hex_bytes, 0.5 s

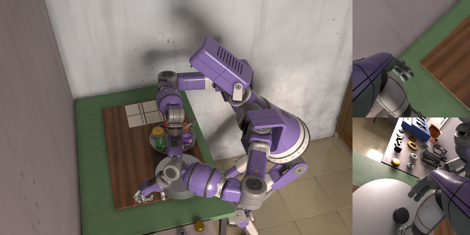R -49 1275 1125, 0 100 0, -7 0 -100, 63, tips 15 8 125, 24 86 125, 6 86 125, -10 40 66. L -161 1279 948, 0 100 0, 100 0 1, 79, tips 15 1 125, 24 -93 126, 6 -94 126, -10 -40 66. Base. Camera 1396, -3 67 75, 100 5 0

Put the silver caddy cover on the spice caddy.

82E7FF96B800800800C017FF8FB8018006E78018006DE8068008008008008008008008008002CB800800800800800800800800800800800800800800800
